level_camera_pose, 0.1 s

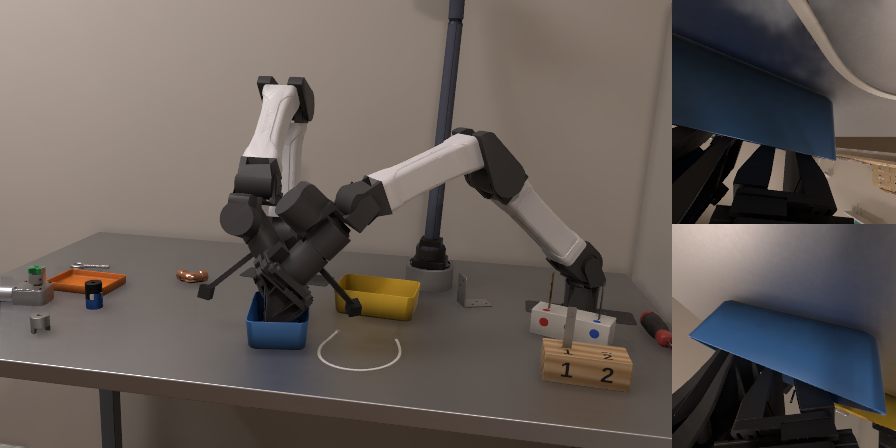R -77 409 1024, 57 74 -37, -5 47 88, 13. L -91 405 976, -69 71 -10, 21 7 -98, 13. Camera 434, 1 23 97, 100 -3 0
R481602506557574463495547588013 L477601494431571490521507402013

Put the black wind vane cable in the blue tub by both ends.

R481601508557575466496545589013 L478601494432573491521507403013
